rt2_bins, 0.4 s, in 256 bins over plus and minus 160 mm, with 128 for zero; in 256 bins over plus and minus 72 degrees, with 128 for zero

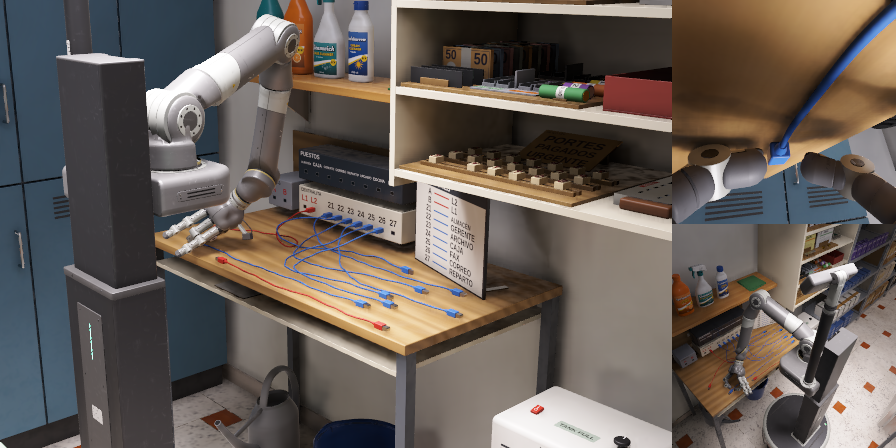R 352 378 815, -35 62 -70, -92 -36 14, 23, tips 0 -24 158, 30 123 159, 0 22 160, -30 125 157. Camera -932 -1673 1544, 63 72 -27, 75 -66 0

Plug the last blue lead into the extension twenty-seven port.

0 128 128 124 128 128 128 217 128 128 128 128 128 128 128 128 128 128 128 128
